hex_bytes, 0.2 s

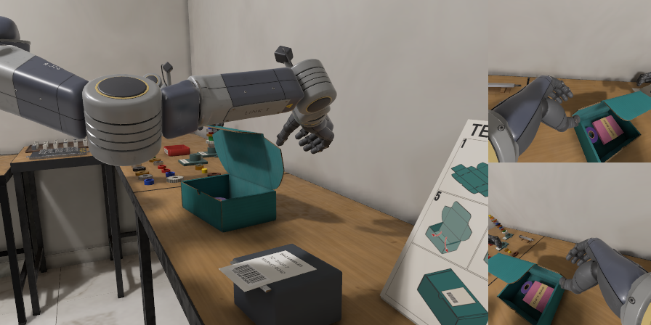R 98 127 882, -45 62 64, 81 -3 59, 41, tips 15 19 124, 21 75 125, 4 75 125, -12 75 122, -27 78 109. L -106 127 1216, 36 61 -70, -90 3 -44, 42, tips 15 -18 124, 21 -75 125, 4 -75 125, -12 -76 122, -28 -78 109. Base. Camera 1095, -1 20 98, 100 3 0

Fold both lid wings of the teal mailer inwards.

7FB7F98428008008009867FF8298007FF7E78008007E18008007DB8007FE7E38078047FD84380080080096D7FF7E180A80082180080081880180081F800800819800800800800
